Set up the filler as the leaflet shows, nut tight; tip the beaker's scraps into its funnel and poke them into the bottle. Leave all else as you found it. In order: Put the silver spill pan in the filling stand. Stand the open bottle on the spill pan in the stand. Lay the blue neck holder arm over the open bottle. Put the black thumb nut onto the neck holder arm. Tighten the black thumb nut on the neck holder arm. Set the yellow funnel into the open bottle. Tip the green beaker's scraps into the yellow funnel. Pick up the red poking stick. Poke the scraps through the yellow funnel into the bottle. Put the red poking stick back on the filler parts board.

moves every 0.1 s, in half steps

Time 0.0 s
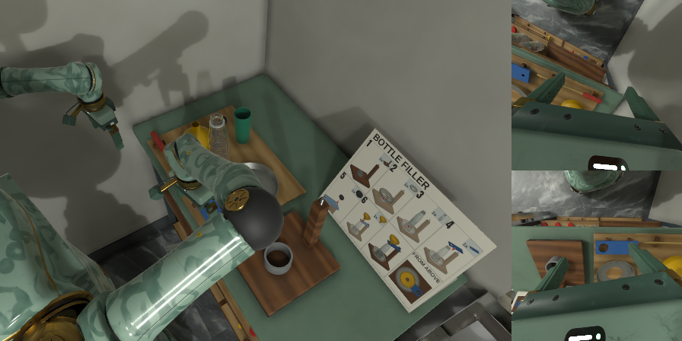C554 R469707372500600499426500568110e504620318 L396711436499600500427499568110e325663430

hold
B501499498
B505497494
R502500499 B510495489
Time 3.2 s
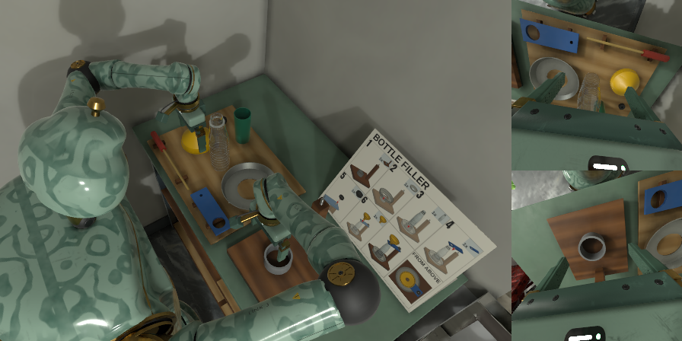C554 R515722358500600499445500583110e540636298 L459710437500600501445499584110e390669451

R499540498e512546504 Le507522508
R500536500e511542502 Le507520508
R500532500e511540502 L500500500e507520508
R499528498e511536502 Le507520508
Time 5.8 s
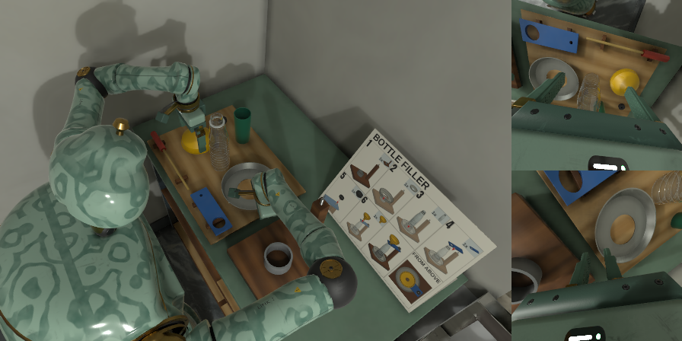C554 R510738395490594533474466590026e541667312 L459711438500600500445500584110e392676453

hold
hold
R499506503500500500496
R498516507
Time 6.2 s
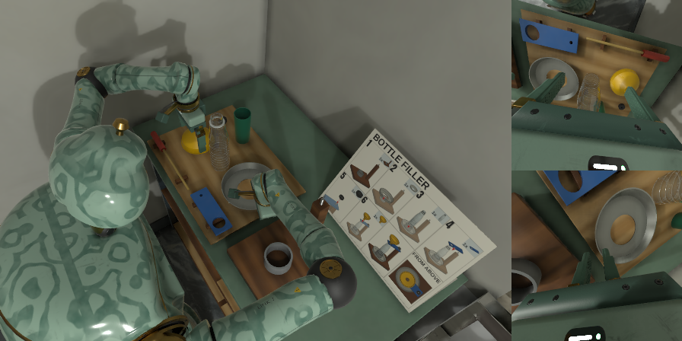C554 R510739396490594533474466590022e541667312 L459711438500600500445500584110e392676453

R498528511
R499534513
R497540514
R497544516
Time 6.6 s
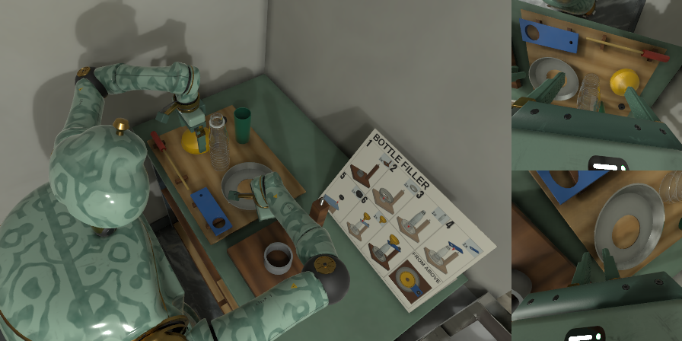C554 R509747399490594533474466590022e540672316 L459711438500600500445500584110e392676453

R495544515
R494538513
R497528510
R498518507
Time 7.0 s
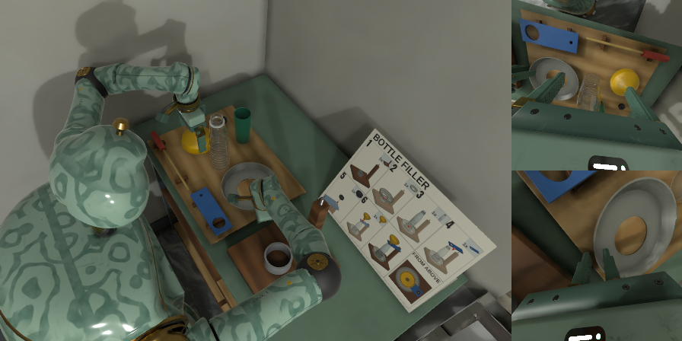C554 R509754401490594533474466590022e537678319 L459711438500600500445500584110e392676453

R499510503
hold
R500500500
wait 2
R500500500500500500478
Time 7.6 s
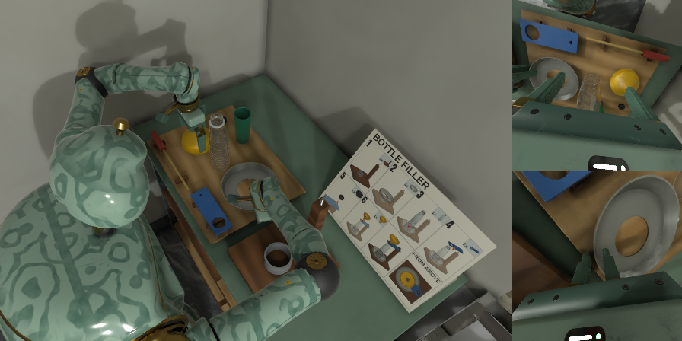C554 R509755402490594533474466590022e537679319 L459711438500600500445500584110e392676453

hold
hold
hold
R499496498
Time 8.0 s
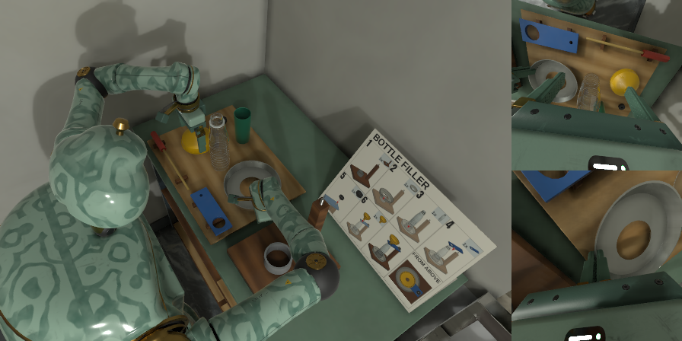C554 R509755402490594533474466590003e537679319 L459711438500600500445500584110e392676453

R499486498
R499472496
R497454486
R498438471
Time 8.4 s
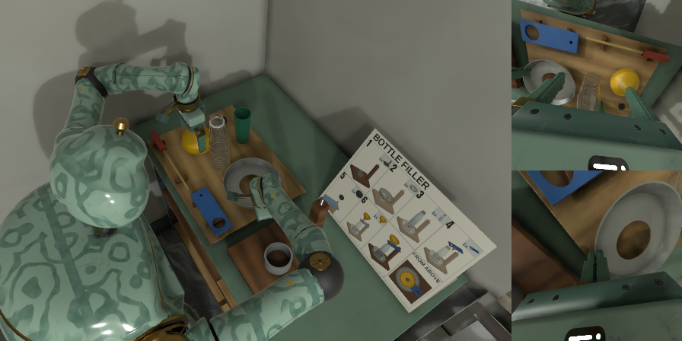C554 R508748400490594533474466590003e538675318 L459711438500600500445500584110e392676453

R496430446
R498432422
R501442401500502500500
R507456388
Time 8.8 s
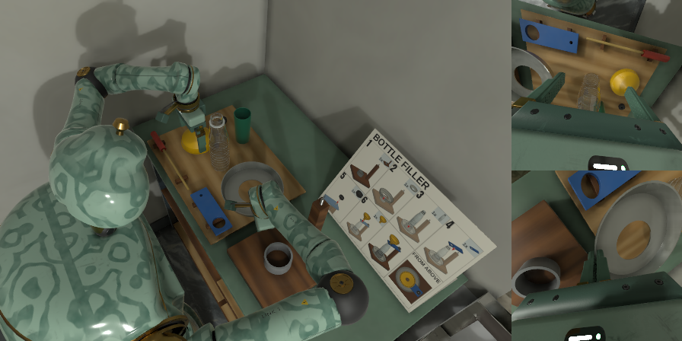C554 R509735383491594534474465590003e545664305 L459711438500600500445500584110e392676453

R515468383
R524474382498502501500
R532480383
R540486384498502501500
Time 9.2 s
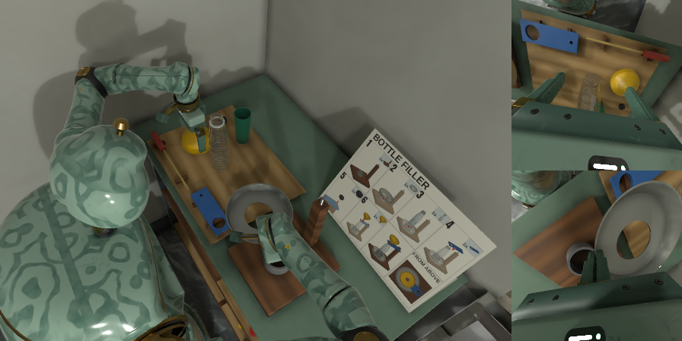C554 R514730358491594534475465590003e550660280 L459711438500600500445500584110e392676453

R547496388498504501500
R549506394498504501500
R545520410498504501500
R538532430e479514422
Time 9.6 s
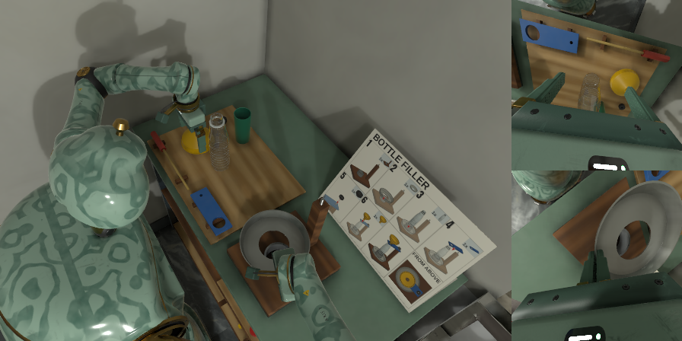C554 R524732338492594534478465591003e547661254 L459711437500600500445500584110e392676453

R522532457
R512524481
R503514492
R501506497
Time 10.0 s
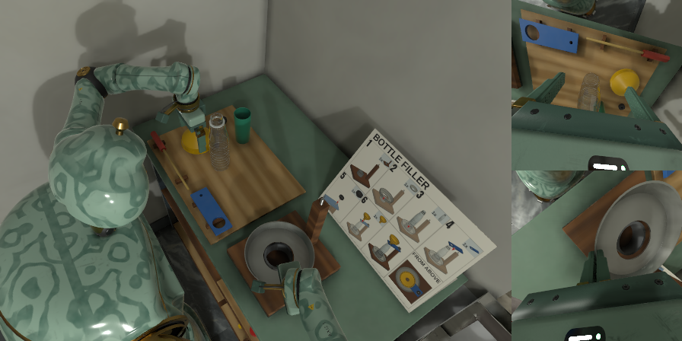C554 R526737334492594533478466591003e545663248 L459711438500600500445500584110e392676453

hold
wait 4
R500500500
R500502504499502498500
R499502509497502497500
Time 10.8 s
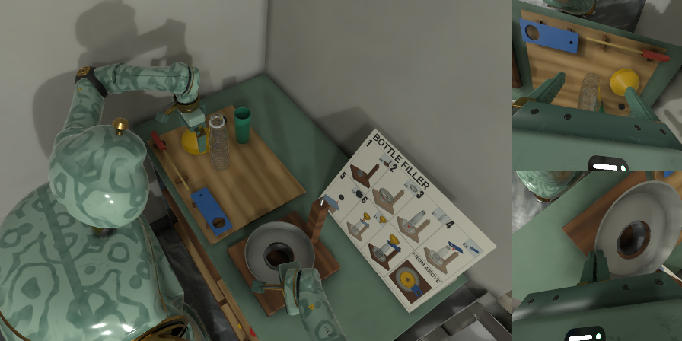C554 R527737334492594533479466592003e546664249 L459711438500600500445500584110e392676453

R498502511497500497500
R499504509497500499500
R500506506497500499500
R501508504
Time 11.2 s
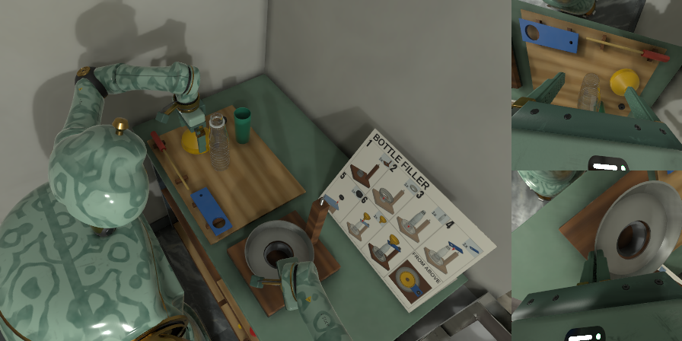C554 R526738336494595530478469593003e547663253 L459711438500600500445500584110e392676453

R501510502
R497510499
R497510499
R497510499
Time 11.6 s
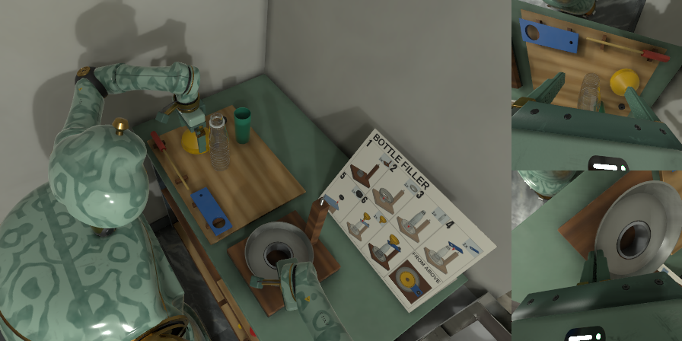C554 R526741336494595530478469593003e547664254 L459711438500600500445500584110e392676453

R500512500
R500512500
R500510500
R499510498
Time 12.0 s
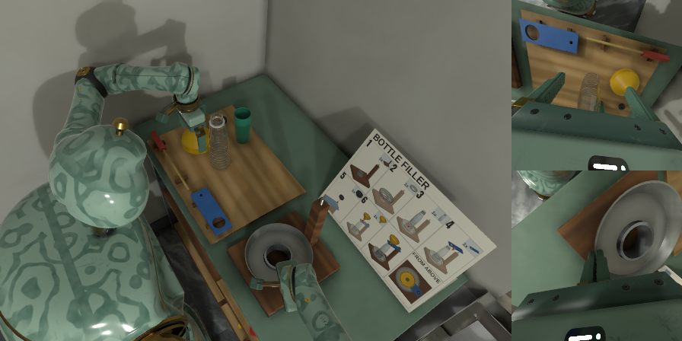C554 R527743336494595530478469593003e548666254 L459711438500600500445500584110e392676453

R499510498
R500510500
R500510500
R499510498
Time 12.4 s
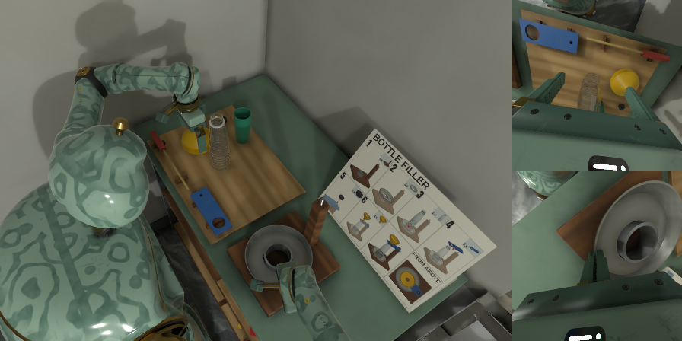C554 R527746336494595530478469593003e548667255 L459711438500600500445500584110e392676453

R499510498
R500510500
R498510501
R498510501
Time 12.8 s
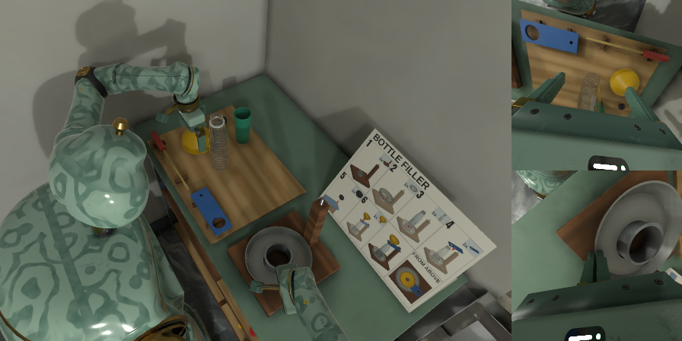C554 R527748336494595530478469593003e548668255 L459711438500600500445500584110e392676453

R500508500
R499506498
R499506498
R500506500
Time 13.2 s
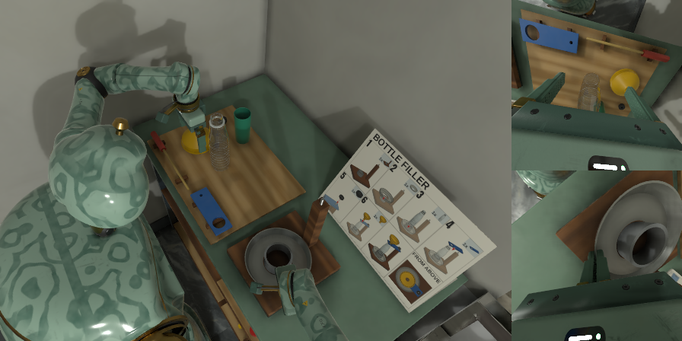C554 R526750336494595530478469593003e548669256 L459711438500600500445500584110e392676453

hold
R500498500
hold
hold
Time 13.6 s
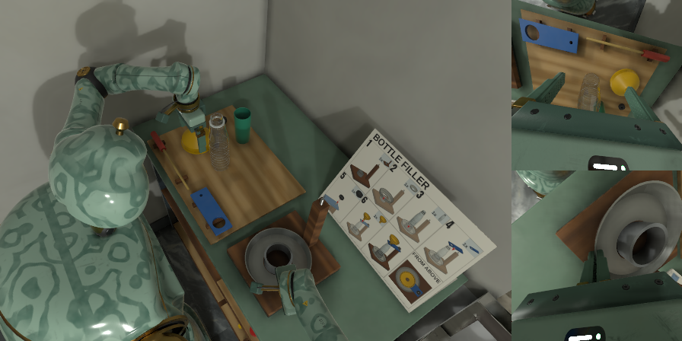C554 R527750336494595530478469593003e548669256 L459711438500600500445500584110e392676453

hold
hold
hold
R500500500500500500517 L500500500500500500460
L499498498500500500460
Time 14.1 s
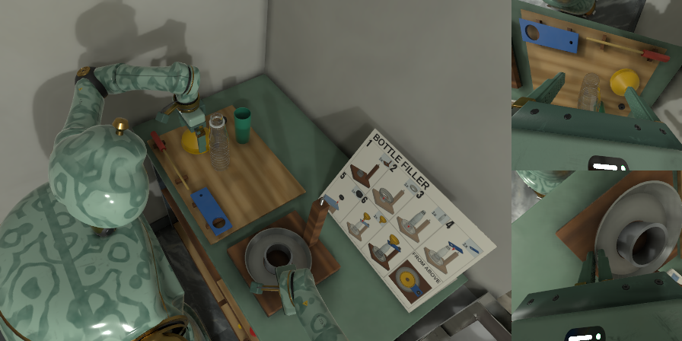C554 R527750336494595530478469593007e548669256 L459711438500600500445500584110e392676453

L499498498500500500463
hold
hold
L498500501
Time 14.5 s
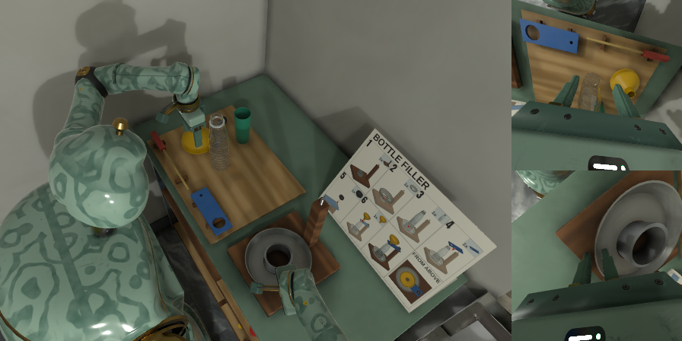C554 R527750336494595530478469593020e548669256 L459711437500600500445500584062e392676453

R499492498 L499498503499504498500
R500480494 L501494504498512494500
R502464489502504506500 L505486507498524490500
R504452483503510514500 L509474512499534485500
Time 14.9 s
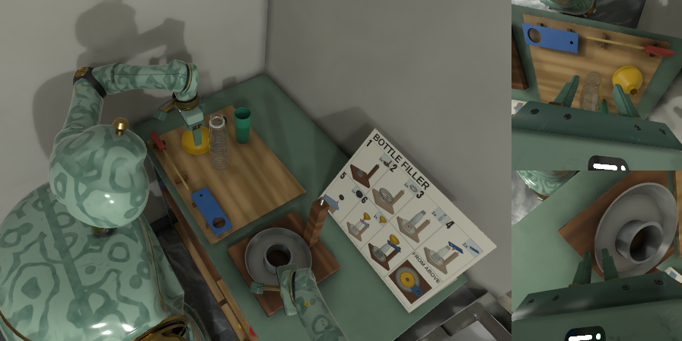C554 R527746335493595531480469593020e547668253 L460709439503600499453502588062e391676453

R507446478503518525500 L515460518499542481500
R510450477504524533500 L521448522500548478500
R511462479502524533500 L524442525502548476500
R507478485502518527500 L529440525503548475500
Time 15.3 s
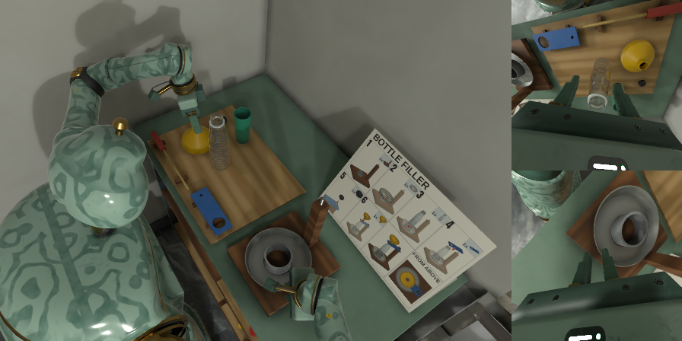C554 R529736331479591535501464593020e543666242 L464699443518598495485507599062e389676453

R503490492500510517500 L531446525506548476500
R502496495501506508500 L532456522507544478500
R501498497501502504500 L528468517506536481500
L521482511505526485500
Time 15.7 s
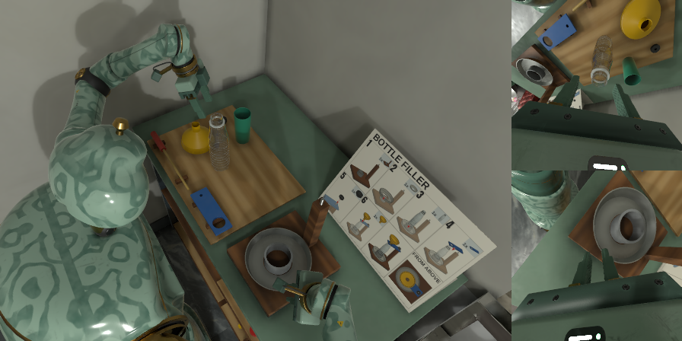C554 R530734330473589537509464593020e542667239 L470690448531595491518503598062e392677453

L514494508505514492500
L506500504503506497500
L502498499501504497500
hold
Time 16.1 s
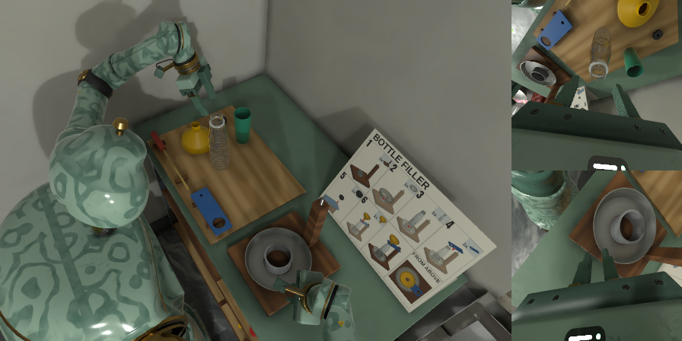C554 R529734330473589537509464593020e542667239 L472689449534594490526500597062e393678454

hold
hold
L502506499500498500484e506510500
L504512500
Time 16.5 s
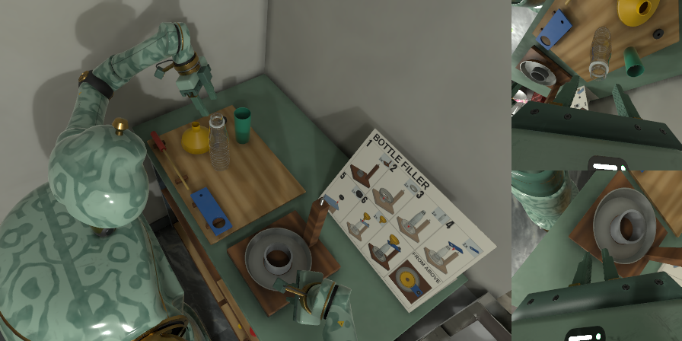C554 R529734330473589537509464593020e542667239 L472689449534593491526500597062e394679453

L509520501500500500500
L513526499
L514530497
L514532497
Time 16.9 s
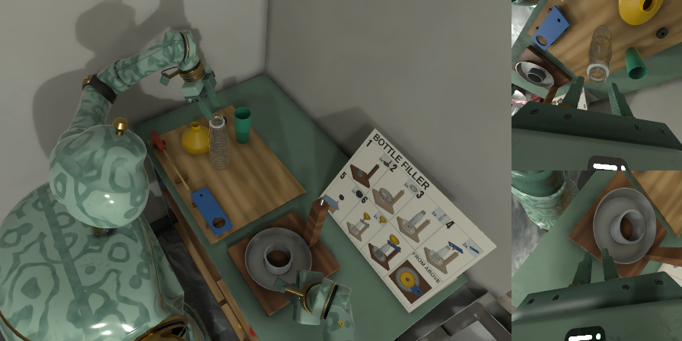C554 R529734330473589537509464593020e542667239 L475695449534594491526500597046e395682453

L512532498
L509530496
L507522497
L506514498
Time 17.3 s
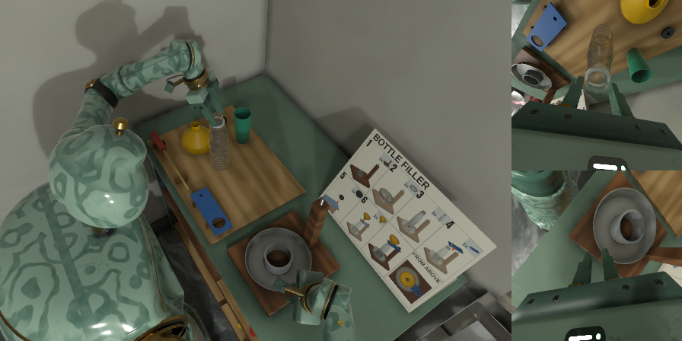C554 R529734330473589537509464593020e542667239 L477701448534594491526500597046e396686453

hold
L500502500
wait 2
L499500498
hold
L499500498500500500496
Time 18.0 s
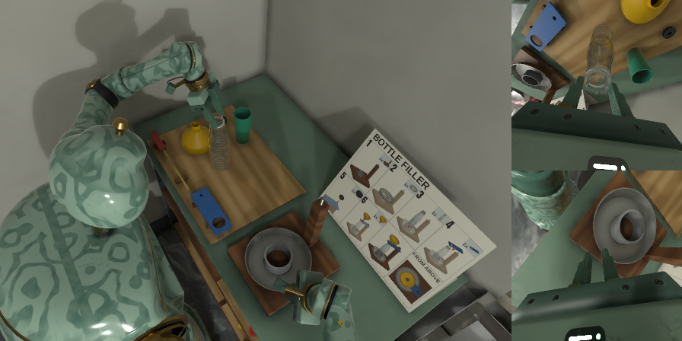C554 R529734330473589537509464593020e542667239 L478702448534593491526500597046e396686453

hold
L500498500
L500498500500500500496
hold
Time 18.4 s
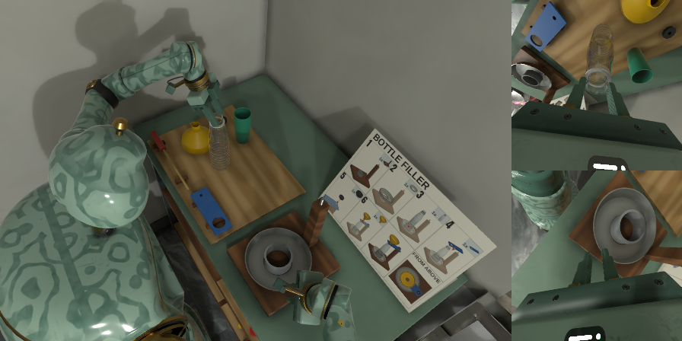C554 R529734330473589537509464593020e542667239 L478702448534594491526500597038e396686453

L497500499500500500496
hold
L500500500500500500496
hold
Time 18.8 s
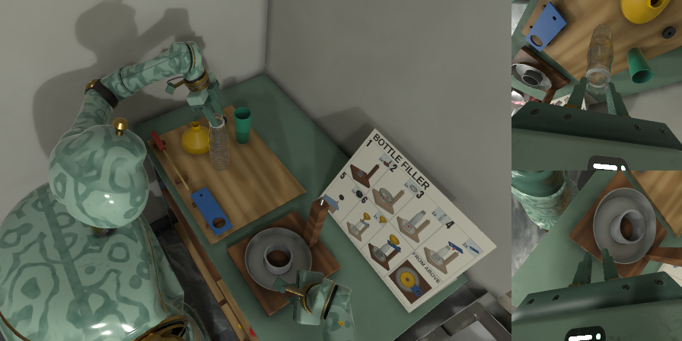C554 R529734330473589537509464593020e542667239 L478702448534593491526500597036e396686453

hold
L500498500500500500506
L499488498
L503476497
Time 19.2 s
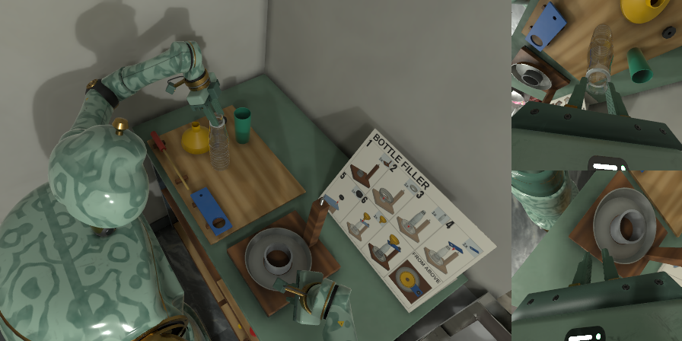C554 R529734330473589537509464593020e542667239 L478702448534594491526500597035e396686453

L517460487
L531448473500498500500
L544442451500496500500
L550442430500496500500
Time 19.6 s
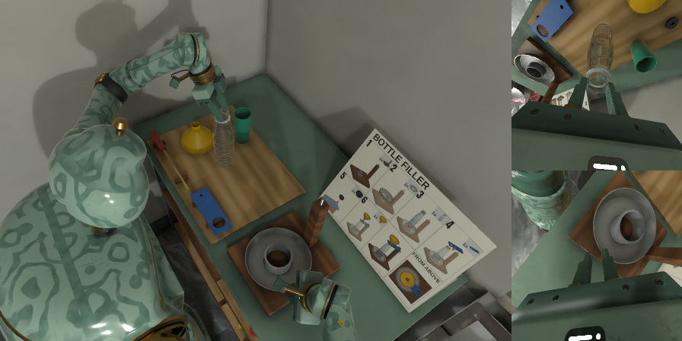C554 R529734330473589537509464593020e542667239 L482693444534594491525500597035e406680454

L546446412500494500500e577462499
L538452398499490498500e573458494
L526460389499488498500e566456492
L519466386499488498500e565448486
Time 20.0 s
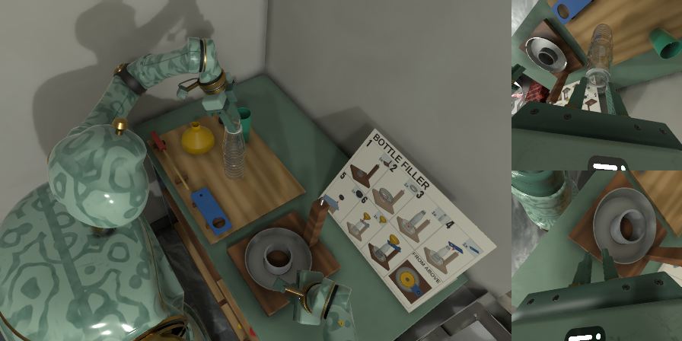C554 R529735330473589537509464593020e542667239 L492682422535594494517500598035e421671453

L515470383500486500500e568444481
L513472382498484501500e569438474
L511478382498480501500e574434463
L514480384497478499500e576430452
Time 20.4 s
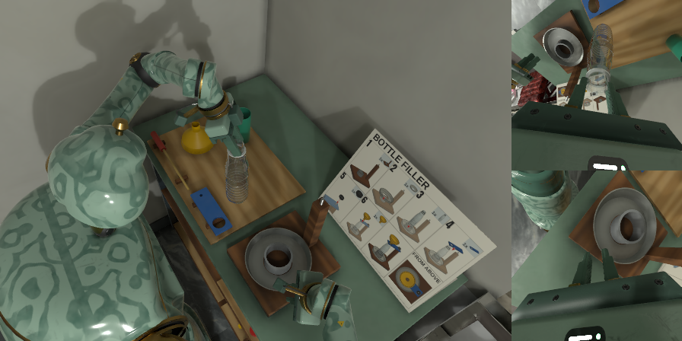C554 R529735330473589537509464593020e542667239 L496676397535594499505500600035e436658448

L522484384499476498500e578426440
L529488386499474498500e582430424
L544492391497472499500e582440413
L559498401497470499500e578454408
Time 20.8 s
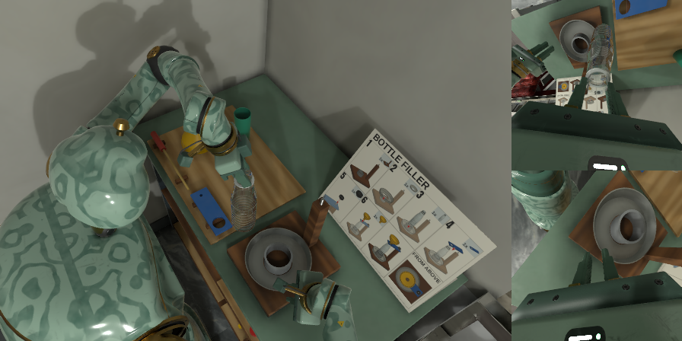C554 R529734330473589537509464593020e542667239 L502674374535594506485499599035e453643432

L575510420497468499500e572472408
L584522438499468498500e563492418
L579534459499470498500e553506431
L564542476499474498500e540520453
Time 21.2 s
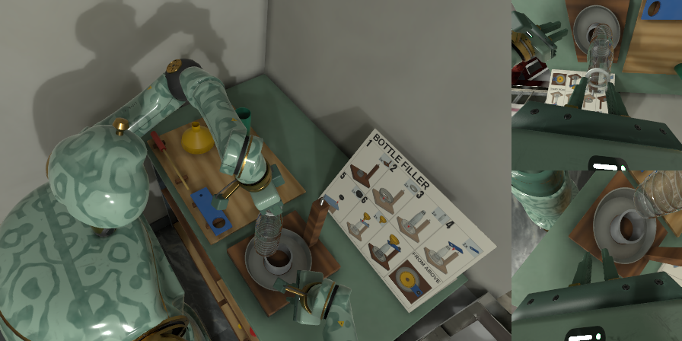C554 R530734330473589537509464593020e542667239 L519678360532594514462499593035e467639414

L541536489497484497500e529528474
L520526497497492497500
L506516500499496498500
hold
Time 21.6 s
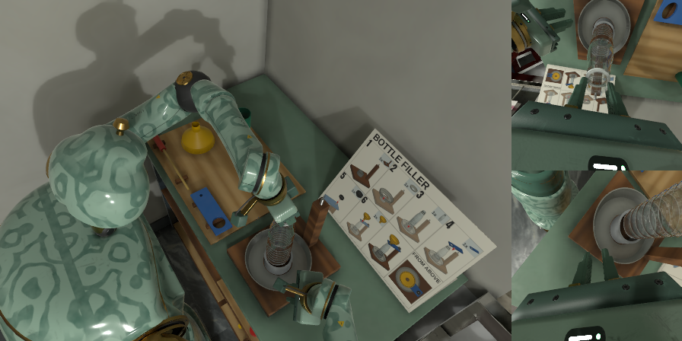C554 R529734330473589537509464593020e542667239 L524684359532593516454500589035e470643411

hold
L500500500
hold
hold
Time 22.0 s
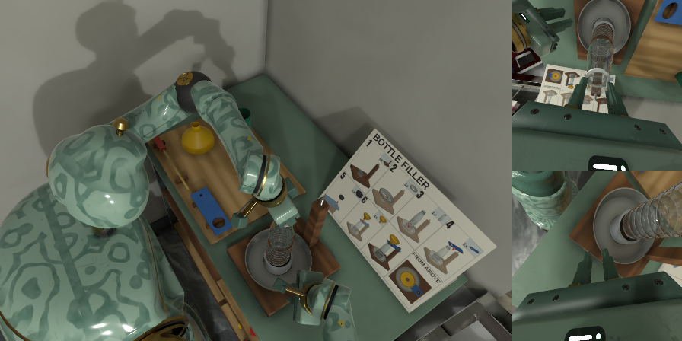C554 R530734330473589537509464593020e542667239 L525685359532593517454500589035e471643411

hold
L501500504
L505502507
L505506507
L504508505
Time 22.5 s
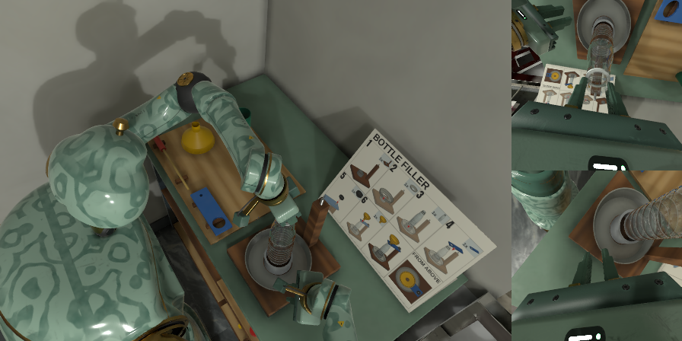C554 R530734330473589537509464593020e542667239 L525685360532593516454500589035e471644411

L501510504
L498510501
L498510501
L500510500
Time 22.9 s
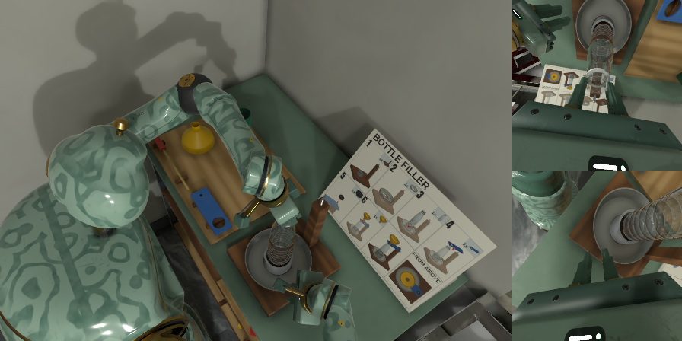C554 R530734330473589537509464593020e542667239 L526687360532593517454500589035e471646412

L500510500
L497512499
L497512499
L498510501
